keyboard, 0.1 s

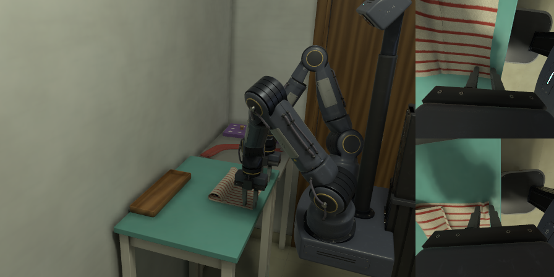R 247 731 1454, 0 100 0, 93 0 -37, 20. L 164 731 1250, 0 100 0, 93 0 -37, 26. Base. Camera 744, 1 36 93, 100 -1 0

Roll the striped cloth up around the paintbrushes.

R> a1 w1 x5 L> a2 x10
